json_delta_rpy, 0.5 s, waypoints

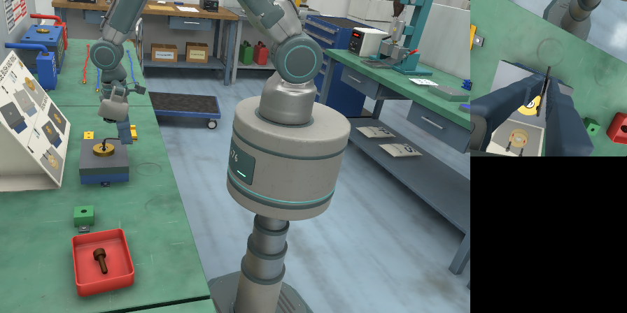R 450 -173 112, -16 6 -99, 6 100 5, 10. Camera 677 834 620, -45 -76 -47, -88 45 12

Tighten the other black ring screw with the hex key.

{"arm": {"position": {"x": 6.0, "y": -15.3, "z": 23.9}, "rotation": {"roll": -3.7, "pitch": -9.1, "yaw": 0.1}, "grip": 0.00}}
